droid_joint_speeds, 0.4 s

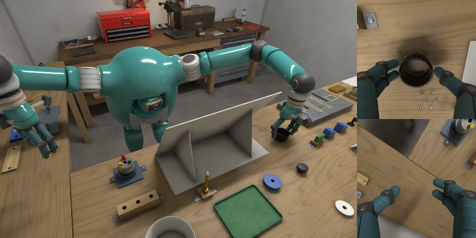R joints 149 100 -93 104 115 -108 -5, 433 -365 202, 0 0 -100, 74 68 0, 59, tips 0 -39 146, 12 38 147, -12 37 147. L joints 110 102 -83 89 -76 86 -78, 492 499 36, -1 1 -100, 0 -100 -1, 65, tips 0 41 145, 12 -40 146, -12 -40 146. Torso joints 359. Base. Camera 930 -119 603, -74 25 -62, 33 94 -1

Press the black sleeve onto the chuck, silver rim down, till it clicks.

[0.00, 0.00, 0.00, 0.00, 0.00, 0.00, 0.00, 0.53, 0.000, 0.000, 0.000, 0.000, 0.000, 0.000, 0.000, 0.000, 0.000, 0.00, 0.00, 0.00, 0.00, 0.00, 0.00, 0.00, 0.60, 0.000, -0.015, 0.000, 0.000, 0.014, 0.000, 0.000, 0.014, 0.000, 0.000, 0.000, 0.000, 0.000]
